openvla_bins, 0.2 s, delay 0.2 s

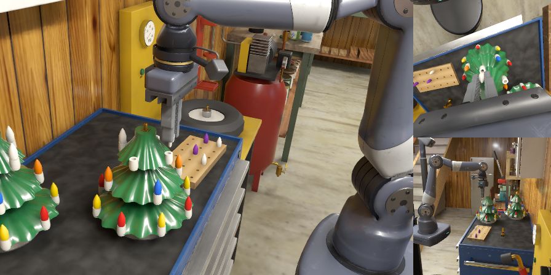R -64 -9 697, -9 88 46, -33 41 -85, 12. Base. Camera 529, 9 -88 -46

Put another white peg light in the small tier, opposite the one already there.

127 131 130 128 128 128 17 128 128 128
